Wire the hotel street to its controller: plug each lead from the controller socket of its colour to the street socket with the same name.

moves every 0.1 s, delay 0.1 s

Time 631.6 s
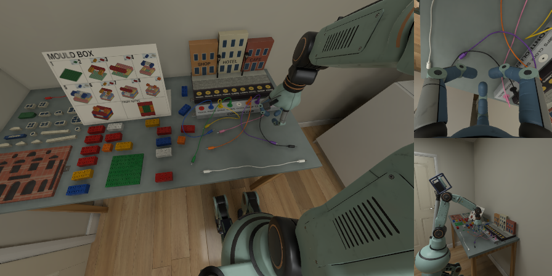C560 R568606334499600501495499600023t500480633i517510633m483510633e553504260

R546502452499495499500
R544505454499496499500
R541516458499497499500
R536527463499497499500
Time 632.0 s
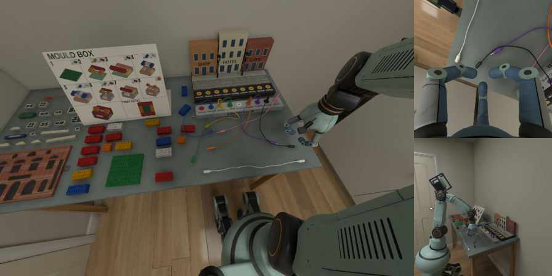C560 R587608314499600501489499599023t500480633i517510633m483510633e550502249

R527530472
R518528482
R509521491
R503513497
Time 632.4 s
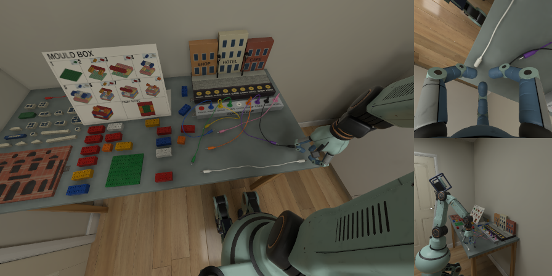C560 R597620303500600500487500599023t500480633i517510633m483510633e551502253

R501508500500499500500
R500505501
hold
hold
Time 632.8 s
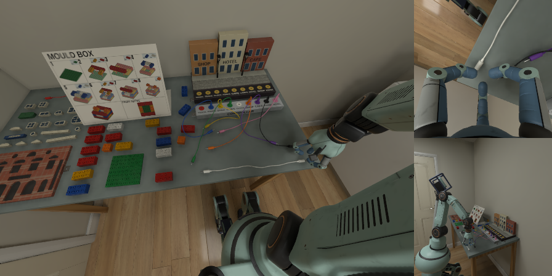C560 R598623303500600500486500599023t500480633i517510633m483510633e553503255

hold
R500508499500501500500
R499516499
R499518499500501500500
R499518499
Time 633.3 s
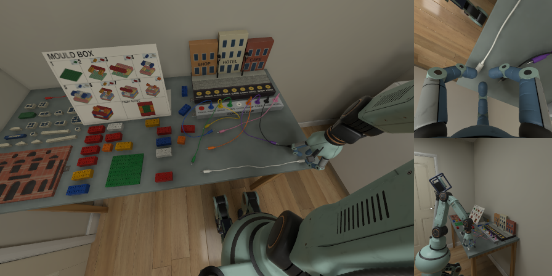C560 R598626303500600500487500599023t500480633i517510633m483510633e555503257

R499517499
R500516500
R500513500
R500510500
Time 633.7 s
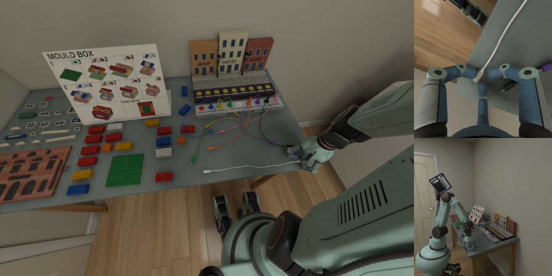C560 R597634302500600500487500599023t500480633i517510633m483510633e558505262

R500505499
hold
R500503500
hold
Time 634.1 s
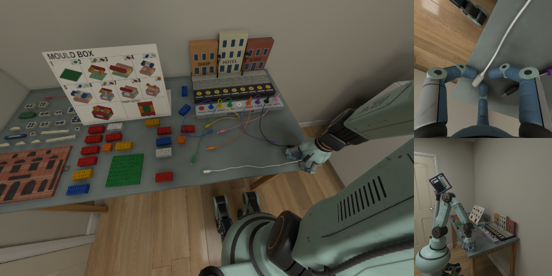C560 R597636302500600500487500599023t500480632i517510632m483510632e559505264

Rt500505501i496498501m504498501
R500502500
hold
Rt500499500i499500500m501500500
R500502500t500502499i497498498m503498498
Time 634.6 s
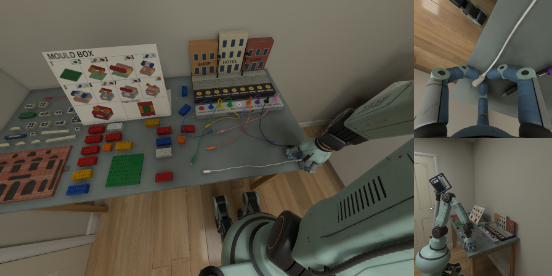C560 R597636302500600500487500599016t500484633i514508633m486508632e559505264

Rt500504497i494497496m506496496
R500501499t500505497i493496496m507496496
R500497500
R500493500
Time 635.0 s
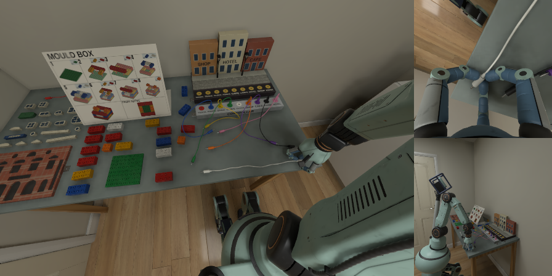C560 R597636302500600500487500599010t500485631i509507630m490507630e559505264

R500489500t500505498
R500486500m503496498
R500484500
R500485500
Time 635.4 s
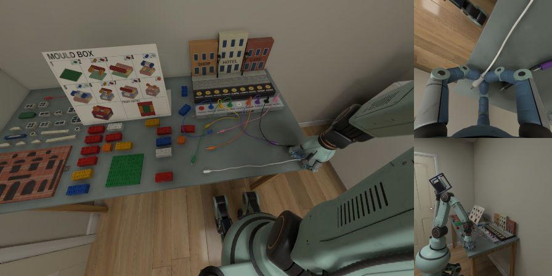C560 R597631302500600500487500599008t500485632i508506630m491507631e557504261

R500490500
hold
hold
hold
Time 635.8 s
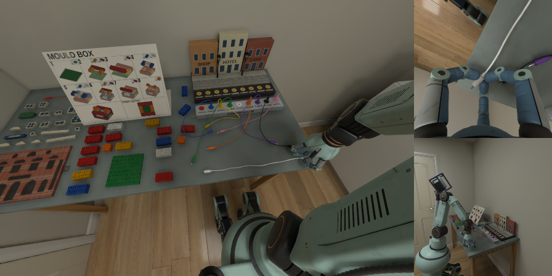C560 R597627302500600500487500599008t500485632i508506630m491507631e555503258

R500483501t500509495i493494494m508493493
R499465503t500514491i486490488m515489487
R491455510498497504500t500515489i485489486m516488484
R481455519495494509500t500516490
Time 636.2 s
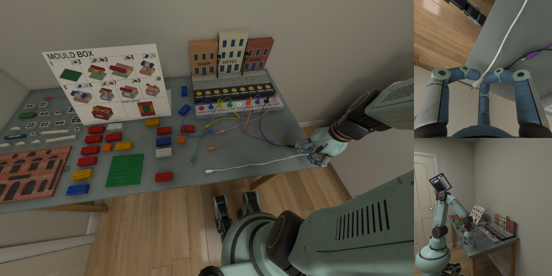C560 R597618303499600500487500599006t500486631i506507629m493508630e552502253

R468469531493491514500t500516490m515487486
R458485539493489517500i486488486
R453494543493488521500m515487485
R454497541493488522500
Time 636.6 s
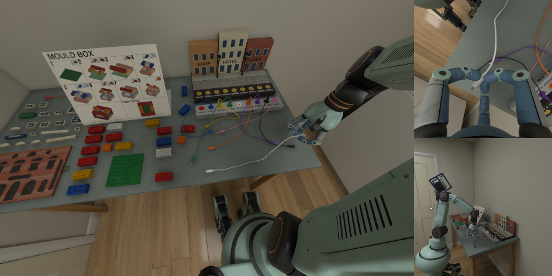C560 R581606317480597489473505596005t500487631i506507630m494508630e553503256

R454498541494487523500
R454499540495487524500
R455499539496489525500
R454499540497490525500
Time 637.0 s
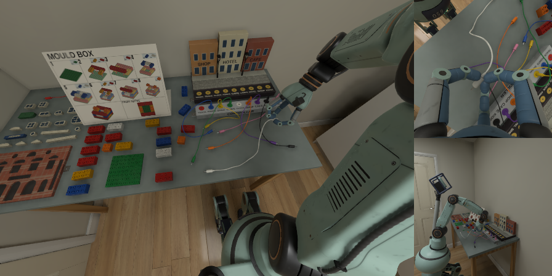C560 R561604333453585474454502589005t500487631i506507630m494508630e561510275

R453499542498490525500i486487485m514486484
R454500545499491525500
R461500549500493523500
R469503553500495520500
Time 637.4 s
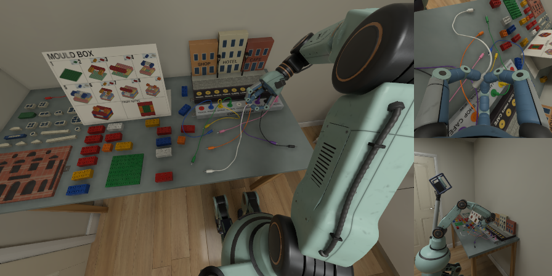C560 R541602351432563463443487581005t500487631i506506630m494508630e564524296

R484518549500497514500
R495533540500499509500
R500538523500500505500t500516490i485488485m516487484
R500535508
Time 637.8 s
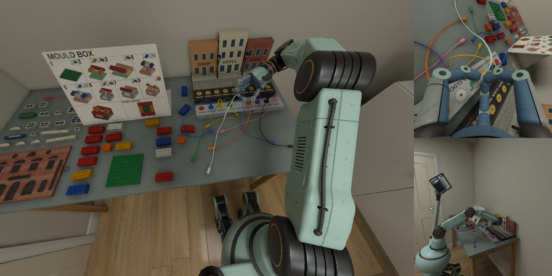C560 R535610369424551459442477578005t500487631i506506630m494508630e566546314

R500525501t500515491i487489487m514488486
R500514500t500512493i490491490m511490490
R500507500
R500503500
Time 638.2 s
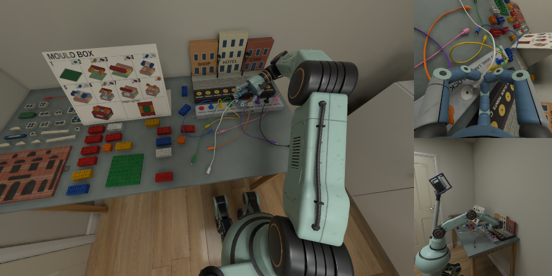C560 R536619370424550459443476578005t500487632i506507630m494508631e567553318

hold
hold
hold
hold
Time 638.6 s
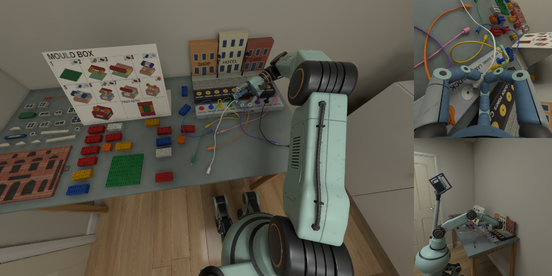C560 R536620370424550459443476579005t500487632i506507630m494508631e567553318

R503502501
R506503501
R504504501
R500503501
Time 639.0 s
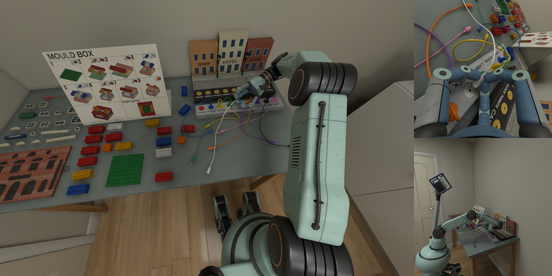C560 R537621371424550460443476579005t500487632i506507630m494508631e567554318

R499503501
R499503501
R500503501
R501503501
